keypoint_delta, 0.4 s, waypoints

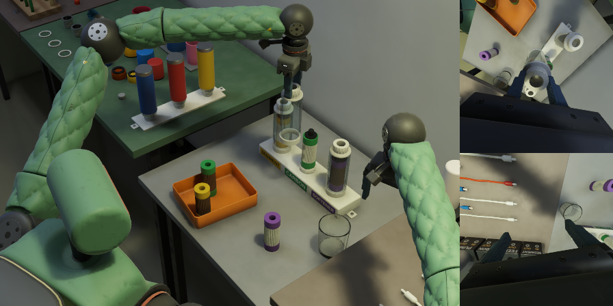R 346 1059 1054, 0 100 0, -81 0 58, 110. L 152 1023 1470, 0 100 0, 52 1 86, 42. Camera 1292, -1 65 76, 100 2 0

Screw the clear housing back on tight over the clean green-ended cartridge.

R500500500 L554477525481499496517500508
